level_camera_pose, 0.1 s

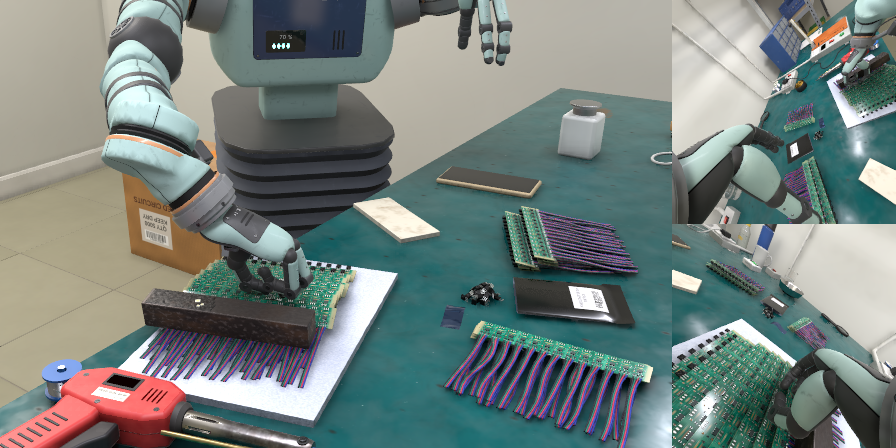R -61 364 661, 7 98 20, 95 0 -31, 1, tips 15 29 90, 15 49 92, 6 37 61. L 176 149 909, 0 100 0, -20 0 98, 81, tips 13 10 103, 18 -89 104, 3 -90 105. Camera 392, 0 39 92, 100 -1 0
R485591415507598520595500469001t500500500i500500500m500500500 L544537477500600500480500598081t500500500i500500500m500500500

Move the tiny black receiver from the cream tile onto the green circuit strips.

R484588416507598520595500469001i500499500m500500501
